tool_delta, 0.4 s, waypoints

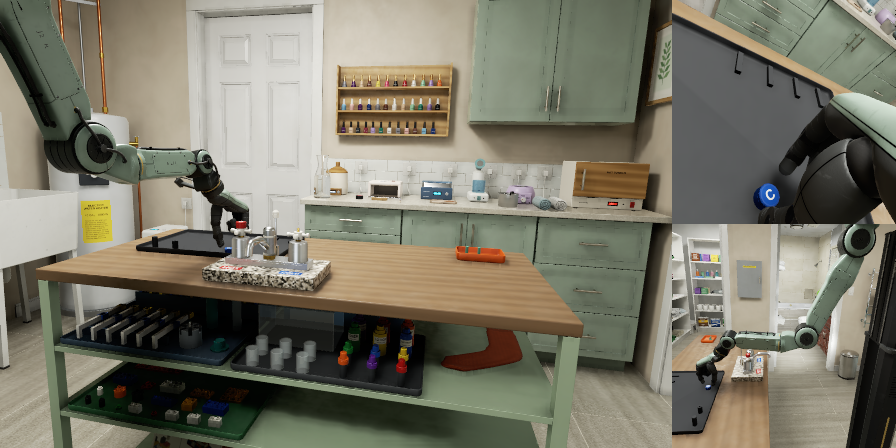R -320 277 1290, -1 100 -1, 60 1 80, 23, tips 19 27 149, 19 86 151, 8 52 89, -13 49 80. Base. Camera 1143, 0 17 99, 100 -2 0

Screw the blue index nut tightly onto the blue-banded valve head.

R499501520499500500499t500500500i500499500m500500500r500500500
